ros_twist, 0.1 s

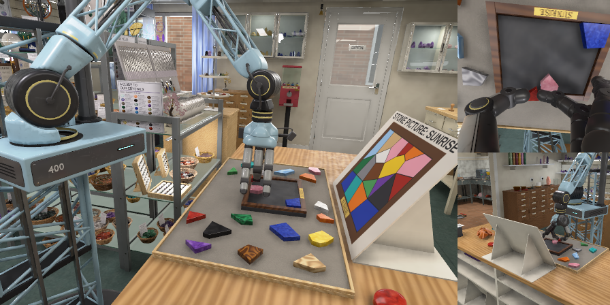R 508 349 53, 0 -2 -100, 33 -94 2, 12, tips 0 -19 158, 30 113 166, 0 16 161, -30 118 163. Camera 797 -408 383, -44 85 -30, 88 47 4

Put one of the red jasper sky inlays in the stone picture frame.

twist: {linear: {x: 0.007, y: -0.010, z: -0.013}, angular: {x: -0.03, y: 0.00, z: -0.10}}
gripper: {position: 0.000}
thumb: {thumb_x: 0.000, thumb_y: 0.000, thumb_z: 0.000}
index: {index_x: 0.000, index_y: 0.000, index_z: 0.000}
middle: {middle_x: 0.000, middle_y: 0.000, middle_z: 0.000}
ring: {ring_x: 0.000, ring_y: 0.000, ring_z: 0.000}
